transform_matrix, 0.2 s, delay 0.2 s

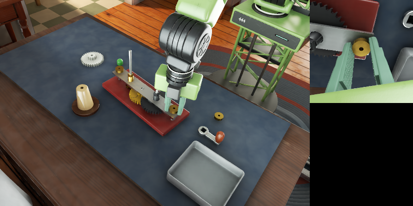R 906 131 67, 0 0 -100, -41 91 0, 26. Camera 1302 413 606, -51 -46 -73, -71 71 5
matrix: -0.911 -0.413 -0.003 0.906 -0.413 0.911 -0.002 0.131 0.004 -0.001 -1.000 0.067; gripper: 0.026

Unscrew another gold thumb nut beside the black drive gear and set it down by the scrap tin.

matrix: -0.460 -0.888 -0.001 0.906 -0.888 0.460 -0.004 0.131 0.004 -0.001 -1.000 0.068; gripper: 0.000
